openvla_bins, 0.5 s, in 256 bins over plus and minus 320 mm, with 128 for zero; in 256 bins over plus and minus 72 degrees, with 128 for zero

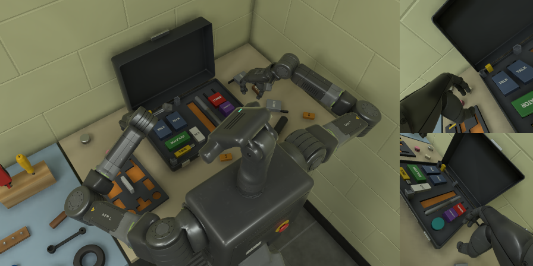R 206 -158 1466, 0 57 82, -84 -44 31, 44, tips 15 18 125, 24 76 126, 6 76 125, -10 40 66, -22 39 59. L -226 -4 1359, 0 57 82, 59 67 -46, 34, tips 15 -22 124, 24 -71 125, 6 -71 125, -10 -40 66, -21 -39 59. Base. Camera 1268, 0 -57 -82

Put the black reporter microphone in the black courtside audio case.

157 166 129 128 128 128 145 128 127 128 128 129 128 128 129 128 128 128 128 128 128 128 128 128 128 128 128 128 92 128 128 128 128 128 128 128 128 128 128 128 128 128 128 128 128 128 128
